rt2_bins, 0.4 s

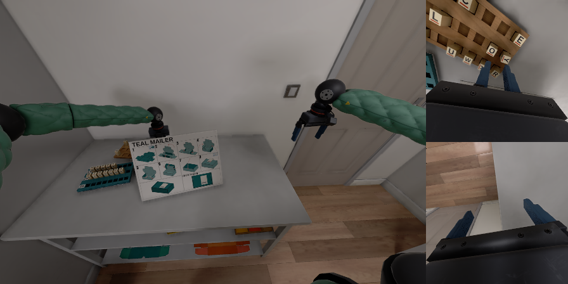R 601 -517 1081, 0 0 -100, 0 100 0, 110. L 891 200 890, 0 0 -100, 12 -99 0, 28. Base. Camera 148 -16 1478, 77 -11 -63, -15 -99 0

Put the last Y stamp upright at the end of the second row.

0 128 128 128 128 128 128 0 136 115 97 128 130 106 190 128 128 128
